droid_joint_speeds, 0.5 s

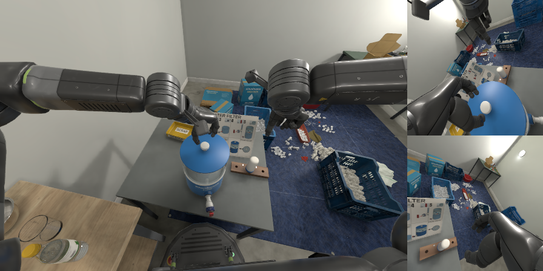R joints 129 49 -116 127 -98 103 -50, 398 -269 365, 0 0 -100, 50 -87 0, 50, tips 15 15 124, 24 79 125, 6 79 125, -10 40 66, -22 39 60. L joints 112 28 -101 117 79 -52 44, 399 -33 340, 0 1 -100, -60 80 0, 45, tips 15 -17 124, 24 -77 126, 7 -77 125, -10 -40 66, -22 -39 60. Torso joints 272. Base. Head -4 46. Camera 100 -7 694, 65 -5 -76, -7 -100 0

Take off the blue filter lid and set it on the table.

[0.00, 0.00, 0.00, 0.00, 0.00, 0.00, 0.00, 0.48, 0.000, 0.000, 0.000, 0.000, 0.000, 0.000, 0.000, 0.000, 0.000, 0.000, 0.000, 0.000, 0.000, 0.000, 0.000, -0.06, 0.01, -0.03, 0.01, -0.09, 0.03, 0.03, 0.53, 0.000, 0.000, 0.000, 0.000, 0.000, 0.000, 0.000, 0.000, 0.000, 0.000, 0.000, 0.000, 0.000, 0.000, 0.000, 0.000, 0.000, 0.000, 0.000, 0.00, 0.00]
